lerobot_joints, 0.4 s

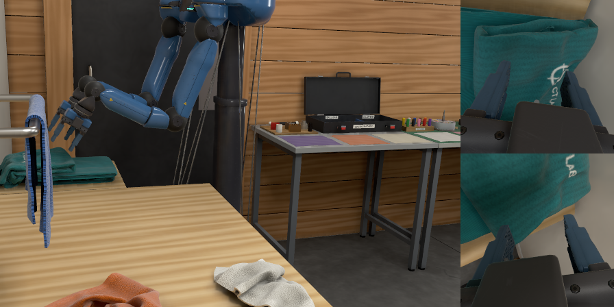R joints -26 20 94 -15 -85 -64, 616 -20 951, 53 -2 -85, 85 -4 53, 62. L joints -5 14 102 -1 -84 93, 624 172 949, 53 -2 -85, 85 -3 53, 62. Torso joints 709. Base. Camera 844 2135 1384, -40 -88 -23, -91 41 4
{"right_j1.pos": -25.7, "right_j2.pos": 20.0, "right_j3.pos": 93.9, "right_j4.pos": -14.6, "right_j5.pos": -85.4, "right_j6.pos": -64.3, "right_grip.pos": 65, "left_j1.pos": -5.1, "left_j2.pos": 14.4, "left_j3.pos": 101.9, "left_j4.pos": -1.4, "left_j5.pos": -84.2, "left_j6.pos": 92.6, "left_grip.pos": 66, "t1.pos": 709.0, "forward.pos": 0.0, "left.pos": 0.0, "turn_left.pos": 0.0}

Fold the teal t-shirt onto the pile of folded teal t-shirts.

{"right_j1.pos": -27.8, "right_j2.pos": 15.3, "right_j3.pos": 99.1, "right_j4.pos": -16.7, "right_j5.pos": -84.2, "right_j6.pos": -62.3, "right_grip.pos": 65, "left_j1.pos": -5.5, "left_j2.pos": 9.3, "left_j3.pos": 107.1, "left_j4.pos": -1.8, "left_j5.pos": -82.3, "left_j6.pos": 92.8, "left_grip.pos": 66, "t1.pos": 709.0, "forward.pos": 0.0, "left.pos": 0.1, "turn_left.pos": 0.0}
